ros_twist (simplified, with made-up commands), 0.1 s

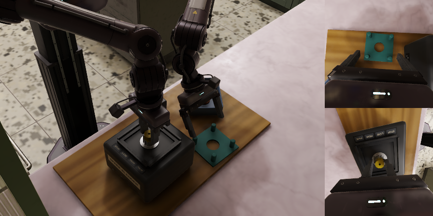R 567 -96 170, 1 -1 -100, -100 8 -1, 35. L 602 104 83, 52 -2 -85, -5 -100 0, 110. Base. Camera 1005 -466 904, -49 46 -74, 68 73 1

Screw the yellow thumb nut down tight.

right_twist: {linear: {x: 0.001, y: 0.000, z: 0.009}, angular: {x: -0.01, y: 0.08, z: 2.00}}
right_gripper: {position: 0.035}
left_twist: {linear: {x: 0.000, y: 0.000, z: 0.000}, angular: {x: 0.00, y: 0.00, z: 0.00}}
left_gripper: {position: 0.110}
cmd_vel: {linear: {x: 0.000, y: 0.000}, angular: {z: 0.00}}
